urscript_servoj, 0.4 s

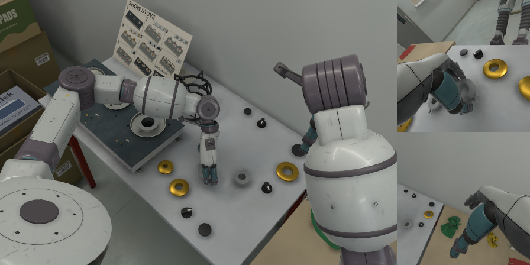R joints 135 36 -51 95 72 -115 48, 718 -171 583, 0 0 -100, 100 0 0, 119, tips 21 -14 152, 30 130 154, 6 130 155. L joints 117 49 -95 95 124 -73 -82, 676 165 49, -1 -1 -100, 49 87 -1, 66, tips 22 -14 153, 30 -99 155, 6 -100 154. Torso joints 368. Base. Camera 188 -366 1183, 40 48 -78, 77 -63 1
servoj([2.3643, 0.6341, -0.8918, 1.6573, 1.2525, -1.9995, 0.8421]) # right
rq_move(0) # right
set_thumb([0.021, -0.014, 0.152]) # right
set_index([0.030, 0.130, 0.154]) # right
set_middle([0.006, 0.130, 0.155]) # right
servoj([2.0445, 0.8504, -1.6660, 1.6498, 2.1630, -1.2726, -1.4321]) # left
rq_move(114) # left
set_thumb([0.022, -0.014, 0.153]) # left
set_index([0.030, -0.099, 0.155]) # left
set_middle([0.006, -0.100, 0.154]) # left
set_torso([0.368])
set_base([0.000, 0.000, 0.0000])

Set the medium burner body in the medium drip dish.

servoj([2.3716, 0.6314, -0.8906, 1.6521, 1.2531, -2.0034, 0.8400]) # right
servoj([2.0758, 0.8554, -1.6748, 1.6599, 2.1786, -1.2782, -1.4239]) # left
rq_move(146) # left
set_thumb([0.023, -0.032, 0.151]) # left
set_index([0.029, -0.087, 0.153]) # left
set_middle([0.006, -0.094, 0.153]) # left
set_torso([0.365])
set_base([0.000, 0.000, -0.0002])
